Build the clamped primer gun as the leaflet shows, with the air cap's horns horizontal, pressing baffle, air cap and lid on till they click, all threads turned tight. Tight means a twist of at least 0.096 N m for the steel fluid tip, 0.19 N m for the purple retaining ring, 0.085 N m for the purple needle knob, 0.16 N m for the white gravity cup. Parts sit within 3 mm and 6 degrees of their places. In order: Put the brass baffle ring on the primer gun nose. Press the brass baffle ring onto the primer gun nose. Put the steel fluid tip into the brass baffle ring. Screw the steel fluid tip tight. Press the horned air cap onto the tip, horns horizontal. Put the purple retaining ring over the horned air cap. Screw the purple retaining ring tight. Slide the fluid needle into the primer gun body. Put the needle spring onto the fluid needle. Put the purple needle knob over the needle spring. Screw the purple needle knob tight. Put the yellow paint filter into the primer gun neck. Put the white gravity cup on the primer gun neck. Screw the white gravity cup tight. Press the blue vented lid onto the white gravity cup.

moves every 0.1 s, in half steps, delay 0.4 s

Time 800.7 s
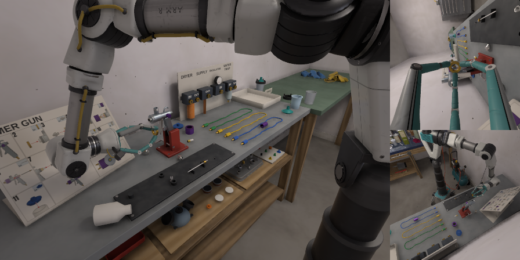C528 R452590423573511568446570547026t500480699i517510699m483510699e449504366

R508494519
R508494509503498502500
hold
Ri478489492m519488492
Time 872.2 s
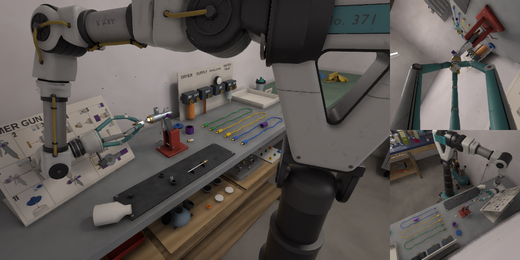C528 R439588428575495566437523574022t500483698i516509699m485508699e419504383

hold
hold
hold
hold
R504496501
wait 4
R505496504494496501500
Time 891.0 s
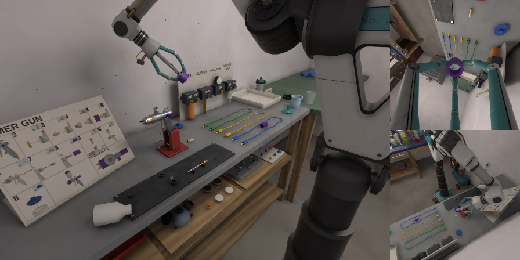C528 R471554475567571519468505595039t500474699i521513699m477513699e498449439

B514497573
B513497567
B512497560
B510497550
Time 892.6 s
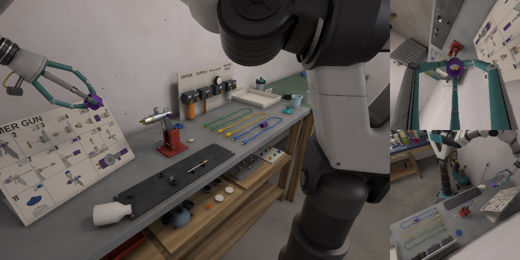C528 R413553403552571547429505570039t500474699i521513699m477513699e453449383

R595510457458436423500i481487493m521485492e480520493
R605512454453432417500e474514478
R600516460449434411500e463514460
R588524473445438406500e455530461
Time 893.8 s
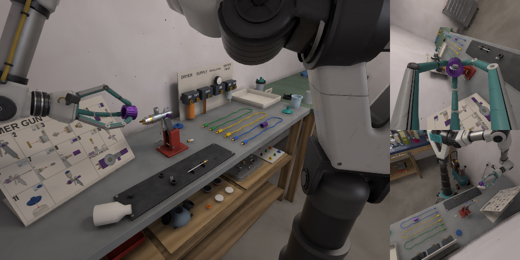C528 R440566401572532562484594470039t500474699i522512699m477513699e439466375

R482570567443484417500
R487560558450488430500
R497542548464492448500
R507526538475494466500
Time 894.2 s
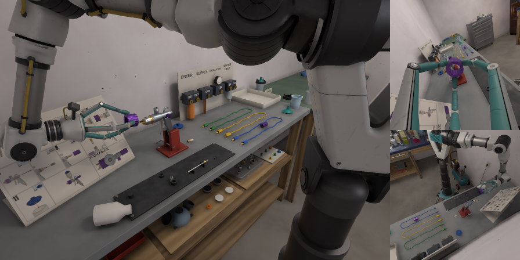C528 R436579414576513564538571440039t500474699i522512699m477513699e429488367

R514512525486496482500
R512504517492496491500
R508500509
hold
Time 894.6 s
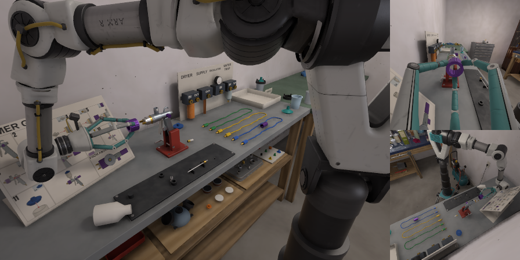C528 R434586423575502566560539430039t500474699i522512699m477513699e426505360

R504498501
hold
hold
hold
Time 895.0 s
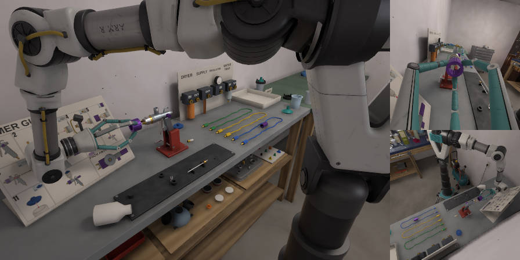C528 R435587425574501567563534430039t500474699i522512699m477513699e426506359

hold
R504496501
R506496502501500498500
R508496503
R511496506
R512496507
R514496508
R514496508
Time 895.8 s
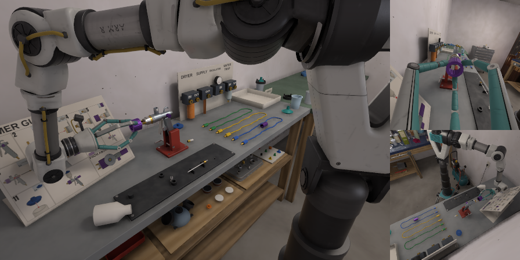C528 R436587426574501567563534430039t500474699i522512699m477513699e426506359

R513496510
R513496510
R514496508
R514496508
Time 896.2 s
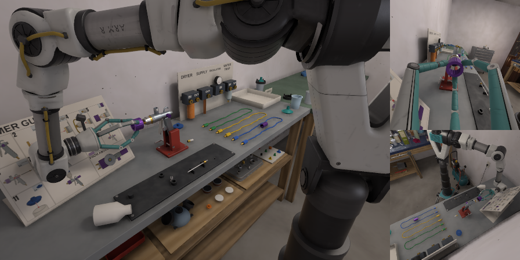C528 R437587427574500567563534430039t500474699i522512699m477513699e426506360

R514496508
R514496508
R512496507
R512496507
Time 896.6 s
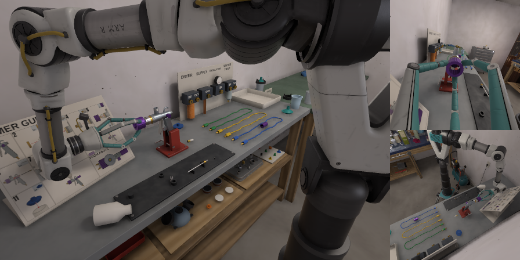C528 R439587429574500567563534430039t500474699i522512699m477513699e426505360

R513496510
R513498510
R513498510
R514498508
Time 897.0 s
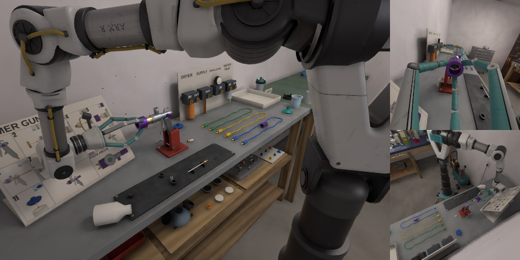C528 R440587430574500567563534430039t500474699i522512699m477513699e426504360

R514496508
R514496508
R514496508
R514496508
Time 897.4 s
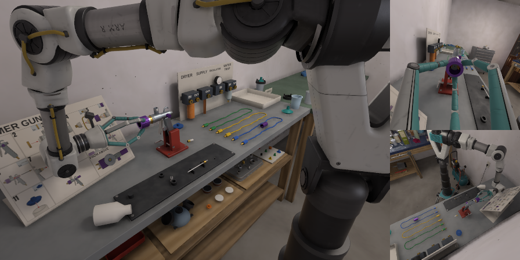C528 R442587432574500567563534430039t500474699i522512699m477513699e426504360

R514496508t499515496i481489493m522485491
R514496508
R514498508
R512498507
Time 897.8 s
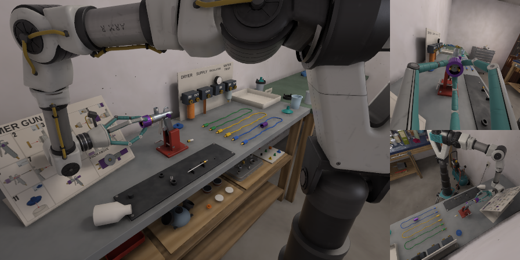C528 R444587433574500567563534430039t500474699i522512699m477513699e426504361

R512498507
hold
R508496503
hold
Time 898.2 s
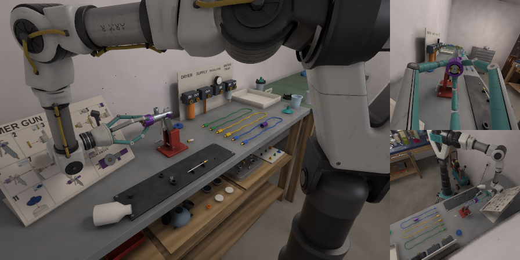C528 R445587435574500567563534430039t500474699i522512699m477512699e427504361

hold
R504496501506500505500
R504496501514500511500
R504496501532500527500
R504496501549500545500
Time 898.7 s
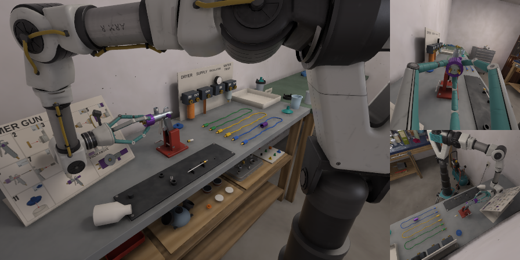C528 R446587435574500567563534430039t500474699i522512699m477512699e427503361

R504496501572500564500
R506496499591500581500
R506496499603500593500
R506496499609500597500
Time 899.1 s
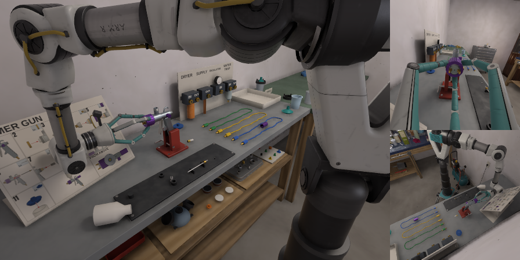C528 R446587435574500567560546434039t500474699i522512699m477513698e426504361

R504496501611500599500
R506496499611500599500
R504496501610500600500
R506496499611500601500
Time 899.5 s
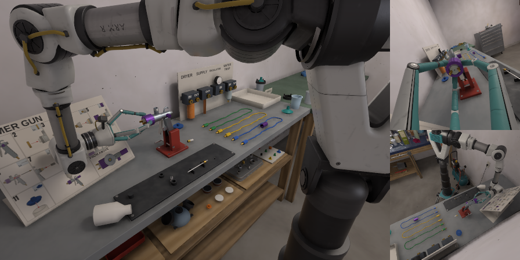C528 R446588435574500567529590468039t500474699i522512699m477513698e426503361

R506496499611500601500
R506498499613500600500
R504498501611500599500
R504498501611500599500
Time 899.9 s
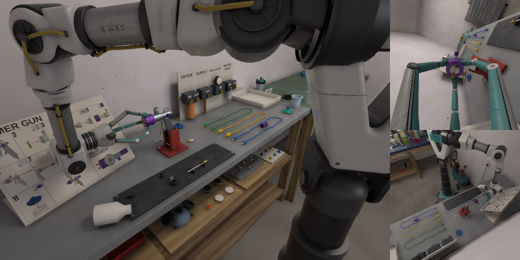C528 R446588435574500568475593527039t500474698i522512699m477513698e426503361

R506496499611500601500
R506496499611500601500t499516496i481490494m521483492
R504496501611500601500
R504496501611500599500
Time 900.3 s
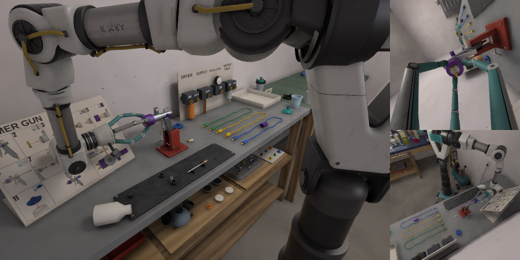C528 R446588436574500568437536569039t500474698i522512699m478513698e426504360

R506498499611500599500
R506498499609500597500t499515497
R506496499598500589500
R506496499580500573500t499516496
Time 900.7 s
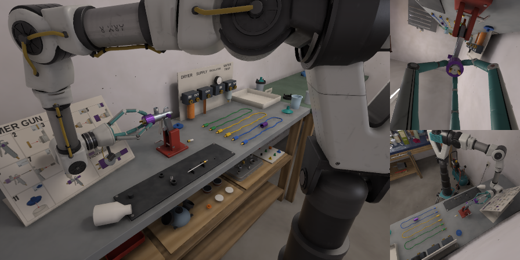C528 R446587436574500568439456566039t500474698i522512699m477513698e426504360

R506498499554500548500
hold
hold
hold
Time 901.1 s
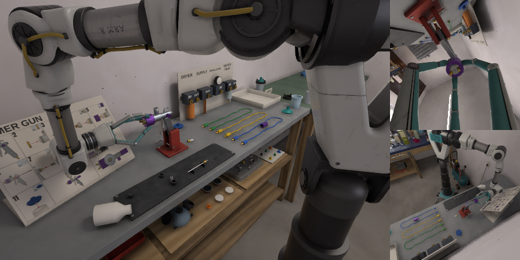C528 R446587436574499567477406524039t500473699i522512699m477512698e426504360

hold
hold
R504498501494500495500t500508498i491495497m511492496
R504498501486500489500t500501500i500500501m500500501
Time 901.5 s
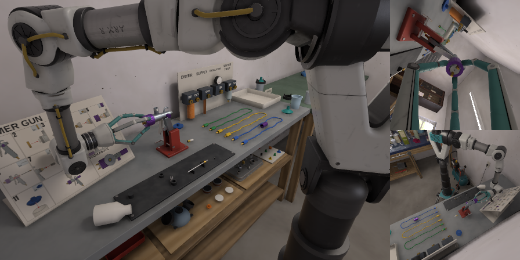C528 R446587436574499567492401507039t500474699i522512699m477513698e426504360

R506498499469500474500t500499500i501500500m499500500
R506496499453500459500t500498500i502500500m499501500
R506496499431502438500t500498500i502500500m499501500
R503498500415502423500t500498500i501500500m499501500
R501498498402502414500t500499500
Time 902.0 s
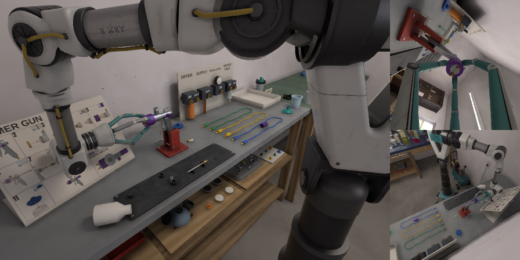C528 R446587436574499567489401511041t500473699i523513699m476513699e426504360

R501498498397500410500
R501496498394500408500
R501496498395500406500i502501500
R501498498395500406500m499501500
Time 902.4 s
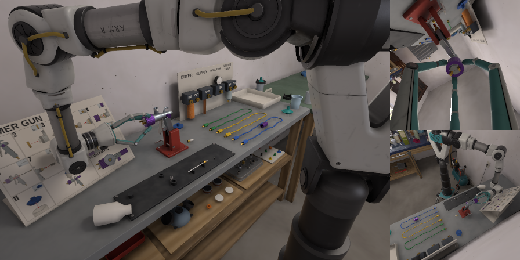C528 R446587436574499567459421545045t500470699i525514699m475514699e426505360

R502498497395500406500
R504498498395502406500t500499500
R504498498395502406500i500501500
R503498500395502406500m499501500
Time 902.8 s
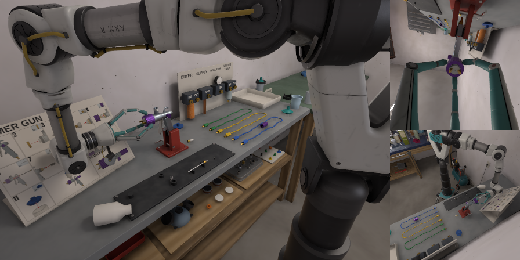C528 R446587436574499567433485573046t500470699i526514699m475514699e426504360

R501498498394500408500
R501496498394500408500
R501496498394500408500
R503496500397500407500
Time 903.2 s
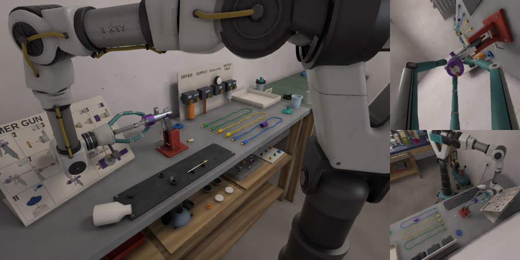C528 R446587436574499567446559560048t500469699i527515699m474515699e426504360

R503498500397500407500m500500501
R504498498395500406500
R504496498395500406500
R502496497395500406500
